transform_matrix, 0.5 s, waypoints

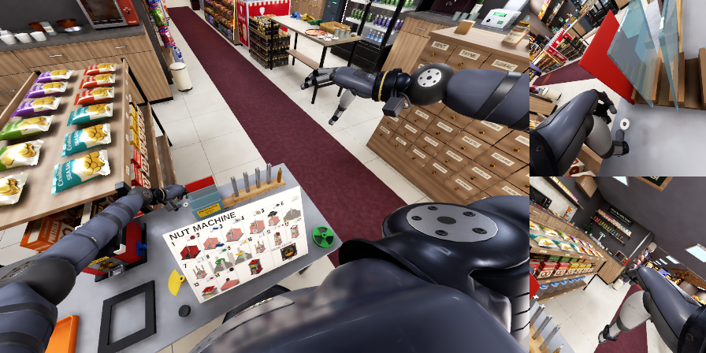R 459 -371 476, 52 24 -82, 75 34 57, 96, tips 15 -15 122, 21 108 123, 4 108 124, -13 109 121, -28 107 101. L 645 117 21, 0 0 -100, -64 77 0, 20, tips 16 -23 106, 17 -71 108, 6 -44 74, -10 -40 66, -21 -39 60. Base. Head -27 52. Camera 117 -34 736, 55 -28 -79, -45 -89 0
right matrix: -0.418 0.747 0.517 0.459 0.908 0.340 0.243 -0.371 0.005 0.571 -0.821 0.476; gripper: 0.096; thumb: 0.015 -0.015 0.122; index: 0.021 0.108 0.123; middle: 0.004 0.108 0.124; ring: -0.013 0.109 0.121; little: -0.028 0.107 0.101
left matrix: -0.765 -0.644 0.000 0.645 -0.644 0.765 0.000 0.117 0.000 0.001 -1.000 0.021; gripper: 0.020; thumb: 0.016 -0.023 0.106; index: 0.017 -0.071 0.108; middle: 0.006 -0.044 0.074; ring: -0.010 -0.040 0.066; little: -0.021 -0.039 0.060
base: 0.000 0.000 0.000
head: -0.465 0.909

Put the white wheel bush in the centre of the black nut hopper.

right matrix: -0.418 0.747 0.517 0.458 0.908 0.340 0.243 -0.371 0.005 0.571 -0.821 0.476; ring: -0.012 0.109 0.121
left matrix: -0.765 -0.644 0.000 0.642 -0.644 0.765 0.001 0.117 0.000 0.001 -1.000 -0.007; ring: -0.010 -0.041 0.066
